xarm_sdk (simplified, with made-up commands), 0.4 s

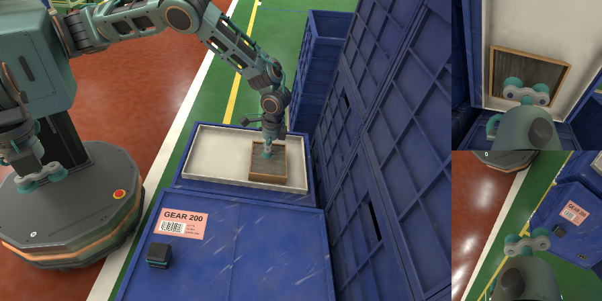R 511 16 760, 0 0 -100, 0 100 0, 40. L 523 585 538, 1 0 -100, -70 72 -1, 40. Camera 950 85 1137, -58 44 -69, 59 81 3
right.set_servo_cartesian([511.5, 16.2, 759.6, 179.9, 0.1, -180.0])
right.set_gripper_position(850)
left.set_servo_cartesian([523.2, 585.2, 538.2, -179.5, 0.2, -135.8])
left.set_gripper_position(850)

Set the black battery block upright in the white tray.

right.set_servo_cartesian([510.8, 12.1, 759.9, 180.0, 0.0, -180.0])
left.set_servo_cartesian([534.0, 545.3, 625.7, -179.9, 0.4, -140.9])
